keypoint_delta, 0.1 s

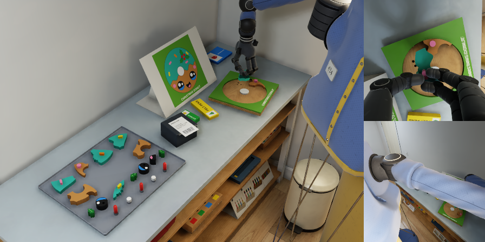R 315 1176 1843, 1 100 -3, 62 -3 -78, 0, tips 0 -12 159, 15 12 161, -15 3 158. Camera 1276, 1 63 78, 100 -1 0

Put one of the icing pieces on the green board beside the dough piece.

R514524513500500502500500502t500507496i500490495m500500500
